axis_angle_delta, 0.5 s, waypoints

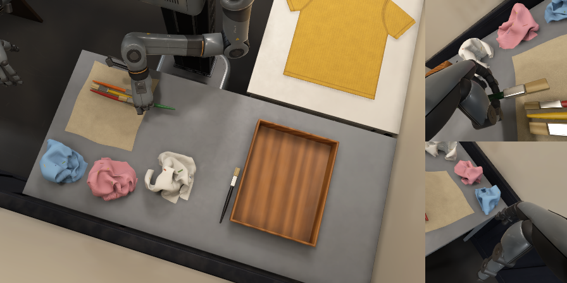R 407 -409 201, 0 0 -100, 91 42 0, 96, tips 17 -13 122, 29 106 123, 6 107 125, -18 107 121. L 375 1 77, 0 0 -100, -91 -42 0, 2, tips 16 -32 107, 25 -56 109, 6 -44 65, -13 -41 58. Base. Camera 647 347 1165, -19 -6 -98, -30 95 0

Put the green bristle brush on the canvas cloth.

right position: 0.0 0.0 0.0
left position: -2.3 -10.4 -1.7; rotation: -0.05 -0.03 -1.00 3.9; gripper: 0.0; thumb: 0.2 -0.3 0.0; index: 0.0 0.3 -0.2; middle: 0.0 0.0 0.0; ring: 0.0 0.0 0.0
